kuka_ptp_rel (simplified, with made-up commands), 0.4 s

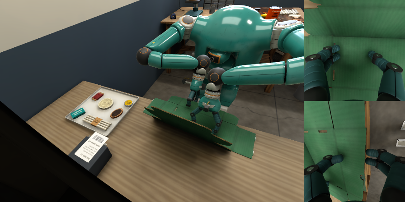R joints 99 45 -81 136 -129 98 112, 393 -57 -4, 40 -1 -92, -92 0 -40, 48, tips 0 -33 129, 12 32 131, -12 32 131. L joints 119 48 -95 112 -116 75 6, 532 54 22, 42 5 -91, -1 -100 -6, 69, tips 0 43 145, 12 -43 147, -12 -43 147. Torso joints 353. Base. Camera 977 113 576, -59 -44 -67, -54 84 -8

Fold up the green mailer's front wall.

R: PTP_REL {A1 5.07, A2 3.01, A3 4.69, A4 -3.00, A5 8.01, A6 -1.46, A7 -5.15}
R: GRIP(48.2)
L: PTP_REL {A1 -0.12, A2 -0.04, A3 -0.05, A4 -0.08, A5 -0.07, A6 -0.09, A7 -0.01}
L: GRIP(71.9)
L: SET_thumb({thumb_x 0.0, thumb_y 1.1, thumb_z 0.5})
L: SET_middle({middle_x 0.0, middle_y 1.3, middle_z -0.1})
